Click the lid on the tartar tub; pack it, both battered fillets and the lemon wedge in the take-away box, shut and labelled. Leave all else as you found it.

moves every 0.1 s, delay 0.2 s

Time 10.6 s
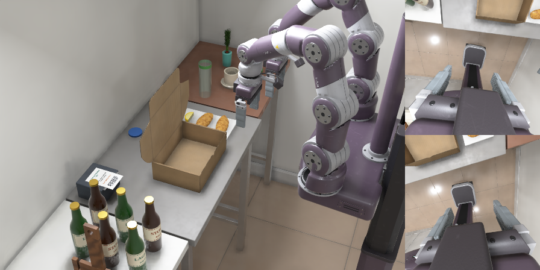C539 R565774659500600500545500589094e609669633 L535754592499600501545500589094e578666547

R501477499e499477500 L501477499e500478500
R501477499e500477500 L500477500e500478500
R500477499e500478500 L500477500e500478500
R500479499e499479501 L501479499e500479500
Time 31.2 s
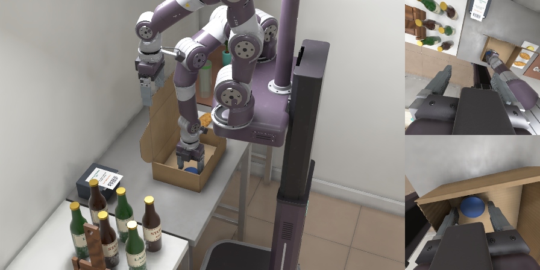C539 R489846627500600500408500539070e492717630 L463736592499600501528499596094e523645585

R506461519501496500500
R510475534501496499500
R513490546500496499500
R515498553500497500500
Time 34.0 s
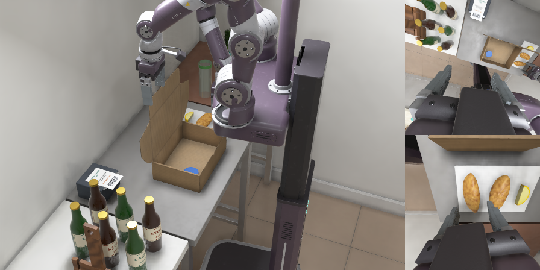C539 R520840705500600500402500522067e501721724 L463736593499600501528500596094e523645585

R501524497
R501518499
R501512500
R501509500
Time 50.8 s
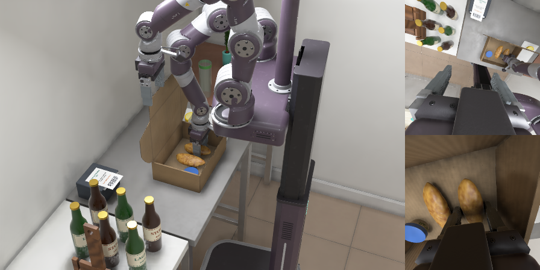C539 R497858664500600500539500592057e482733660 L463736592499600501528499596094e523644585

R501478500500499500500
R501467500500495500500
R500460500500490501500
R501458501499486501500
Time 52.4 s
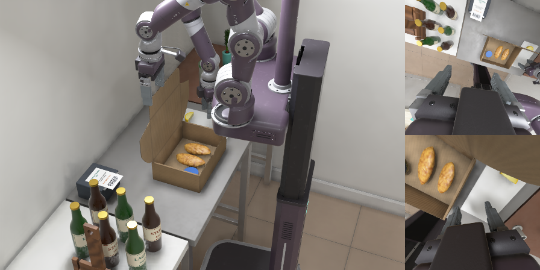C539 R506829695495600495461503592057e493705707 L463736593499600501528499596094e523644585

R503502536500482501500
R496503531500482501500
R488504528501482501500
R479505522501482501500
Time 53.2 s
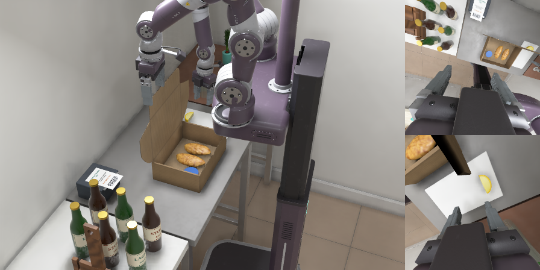C539 R496833719495600492419501559057e498706724 L463736593499600501528500596094e523644585

R478504506500490502500
R488502503500495501500
hold
hold
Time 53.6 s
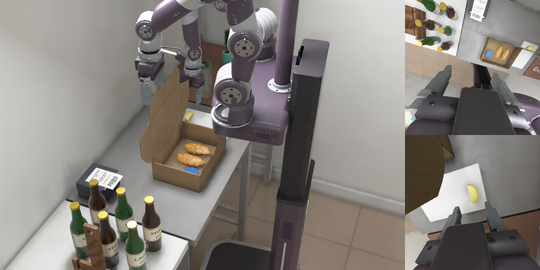C539 R486835721496599491411500545057e491709725 L463736593499600501528500596094e523644585

hold
R497510497499498501496
R494521494497496502500
R494529493496496502496
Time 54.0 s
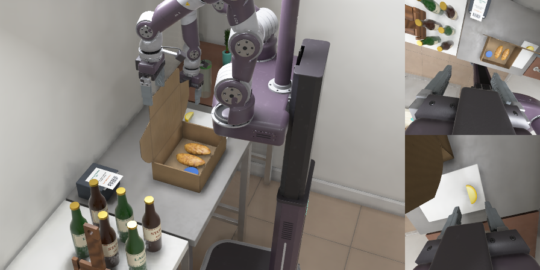C539 R485837721495599490410500545056e490710725 L463736593499600501528500596094e523644585

R495531493497498502496
R497527495499499501496
R499520496500499501496
R499514497500500501497
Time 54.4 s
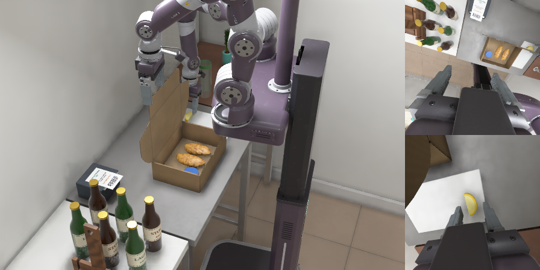C539 R483849718494599486409500541048e488723726 L463736593499600501528500596094e523644585

R499510498
hold
hold
R501499500
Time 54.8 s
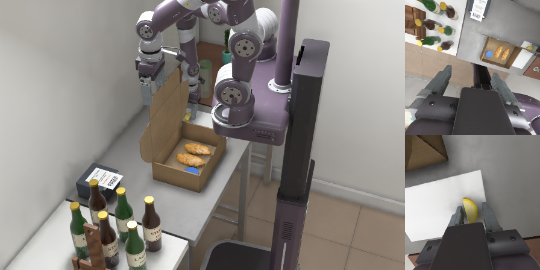C539 R483854718493599485409500541045e488728725 L463736593499600501528500596094e523644585

hold
hold
hold
hold
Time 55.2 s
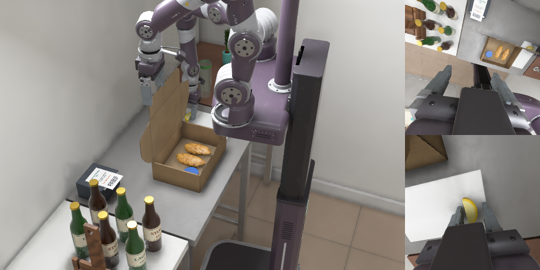C539 R483854718493599485409500541045e488728725 L463736593499600501528500596094e523644585

hold
R501499498
hold
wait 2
R501499500500500500497
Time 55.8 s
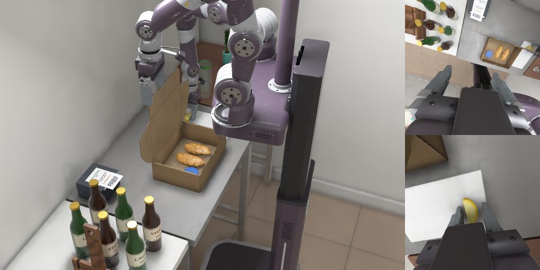C539 R483854717493599485409500541045e488728725 L463736593499600501528500596094e523644585

hold
R501499499500500500497
hold
R500499499500500500497
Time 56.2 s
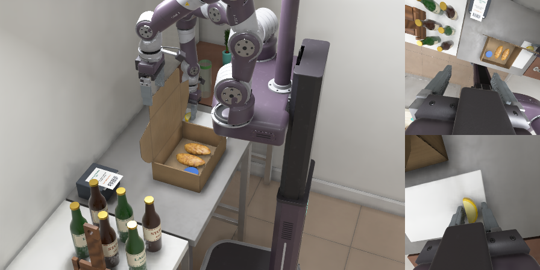C539 R483854718493599485409500541039e488728725 L463736593499600501528500596094e523644585

hold
R501500500500500500497
hold
R501499499501500500497
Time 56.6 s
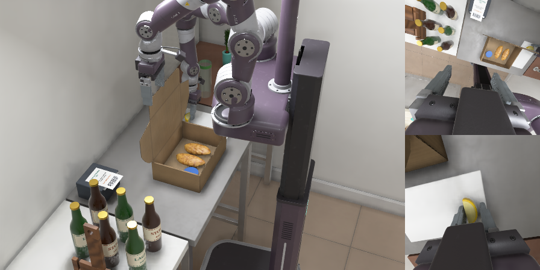C539 R483854717493599485409500541033e488728725 L463736593499600501528500596094e523644585

hold
R501499499500500500497
hold
R501499500500500500497
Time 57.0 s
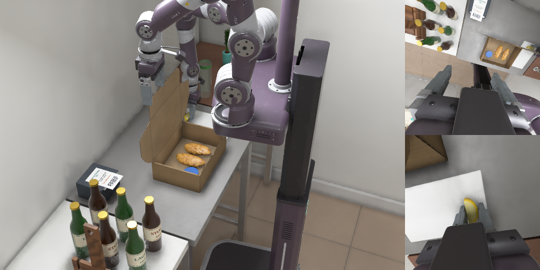C539 R483854717493599486409500541027e488728725 L463736593499600501528500596094e523644585

hold
R501499499500500500497
R501499499
hold
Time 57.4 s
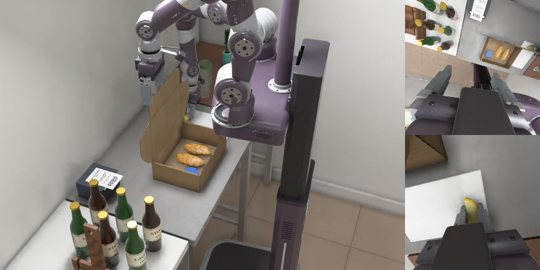C539 R483854718493599486409500541026e488728725 L463736593499600501528500596094e523644585

hold
R501488499500500500497
R501476499
R501466499
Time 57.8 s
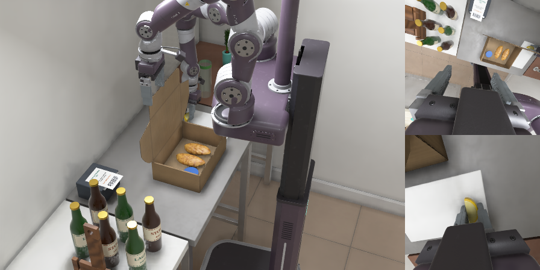C539 R483854717494599486409500541025e488726725 L463736593499600501528500596094e523644585

R502461500
R504459504
R508462509
R520476512
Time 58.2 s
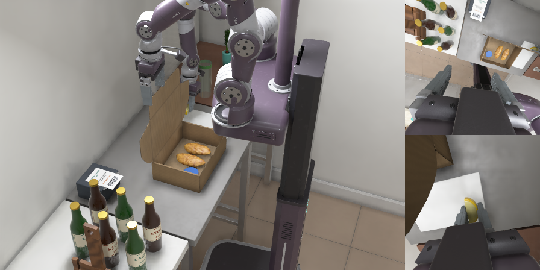C539 R483839718493599486409500541025e489711725 L463736593499600501528500596094e523644585

R533490511
R543496498500499500500
R546494481500499500500e524496504
R540492465e516496490 Le500502500
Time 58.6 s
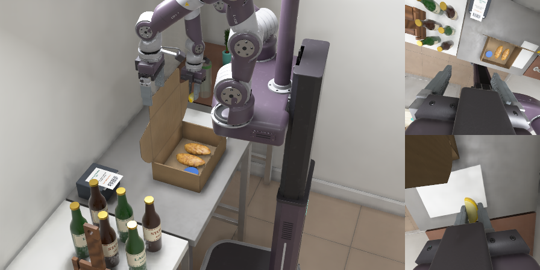C539 R492831723493599486409500541025e498704731 L463736593499600501528499596094e523644585

R528492455
R508494450
R491496449
R481497450
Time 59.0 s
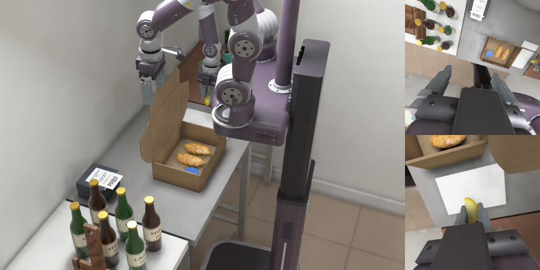C539 R506828708493599486409499541025e500703723 L464736593499600501528500596094e523644585

R478498450
R477498450
R477498449499499500500
R477498449
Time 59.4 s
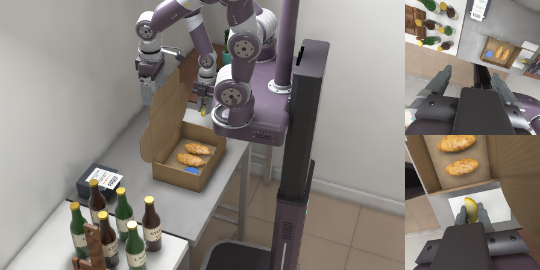C539 R498827687494599486409500540025e485703698 L463736593499600500528500596094e523644585

R476498450
R476498450499500501500
R476498450
R476498449
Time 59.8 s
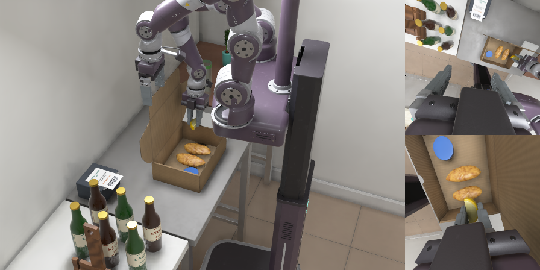C539 R489827666494599487408500540025e480701670 L463736592499600501528500596094e523644585

R476499450
R477504452
R479512457
R486528472
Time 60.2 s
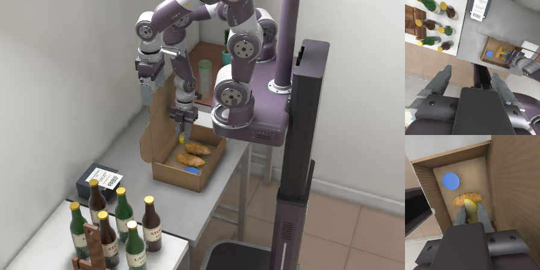C539 R478827645494599487408500540025e482701651 L463736592499600501528500596094e523644585

R493542486
R497546495499499501500
R499542499
R500533501
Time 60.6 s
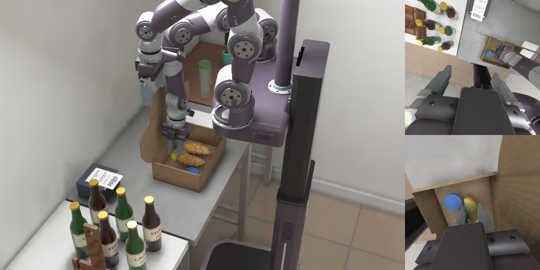C539 R474840634494599486408500540025e481717644 L463736592499600501528499596094e523644585

R500525501
R500519500
R500514500
R500508500
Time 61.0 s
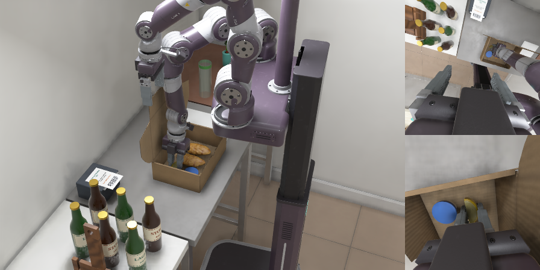C539 R473854634494599486408500539025e480729644 L463736592499600501528499596094e523644585

hold
hold
R501500500500500500510
hold
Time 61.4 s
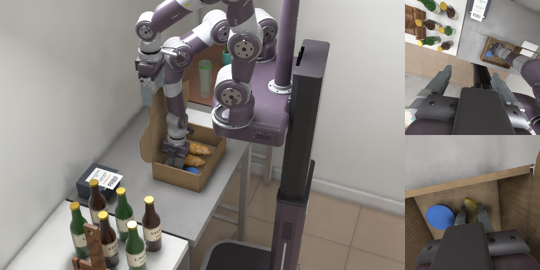C539 R473857634493599486408500539025e480731644 L463736592499600501528499596094e523644585

hold
hold
hold
hold
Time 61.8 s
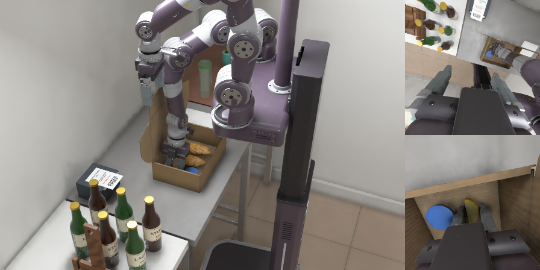C539 R473857634494599486408500539035e481731644 L463736592499600501528499596094e523644585

R501498501
R501489503
R502478504501500500500
R504469506502501500500
R506464508503502500500
R507457511503502500500
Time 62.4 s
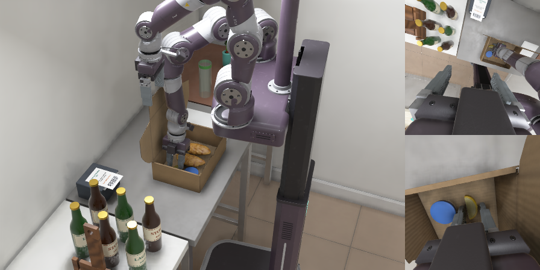C539 R474847636493599487408499540035e481723645 L463736592499600501528499596094e523644585

R509452514504502499500
R512452521504503499500e507452509 Le501500500
R515455528505503499500
R518462535505503498500
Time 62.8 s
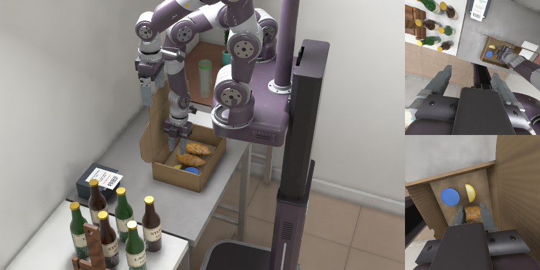C539 R477830641493599492410497543035e483703647 L463736592499600501528499596094e523644585

R521468540504503498500
R523471544504504498500
R523472545503503497500
R523473544502503497500
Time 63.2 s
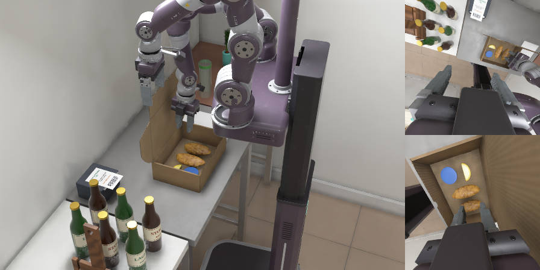C539 R485815658494600498412496547035e487689659 L463736592499600501528499596094e523644585

R523473543502503497500
R523473543502503498500
R522474543501503498500
R521475540501503498500
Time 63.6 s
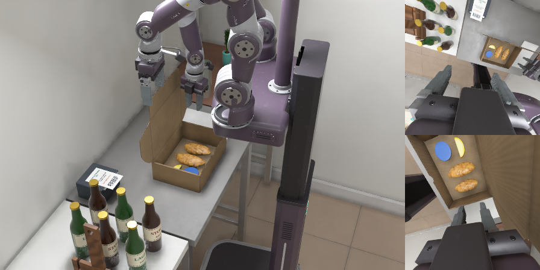C539 R494804676498600500414498550035e492677676 L463736592499600501528499596094e523644585

R519477536501503498500
R515482528
R511487519501502499500
R506493510
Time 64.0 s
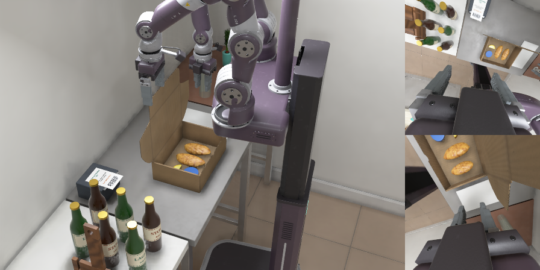C539 R501794692499600500416500554035e503668691 L463736593499600501528499596094e523644585

hold
hold
hold
hold
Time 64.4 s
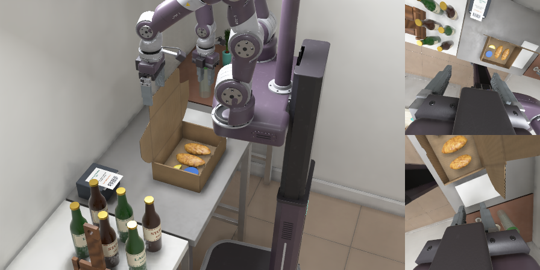C539 R502793694500600500416500555035e505666693 L463736592499600501528499596094e523644585

hold
hold
R501500501
hold
hold
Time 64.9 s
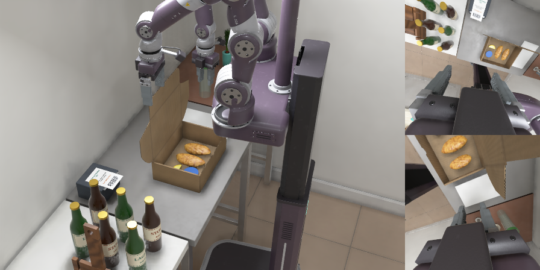C539 R502793694500600501416500555035e505666693 L463736593499600501528500596094e523644585

hold
B497500499
B487502495
R502499499 B473504491
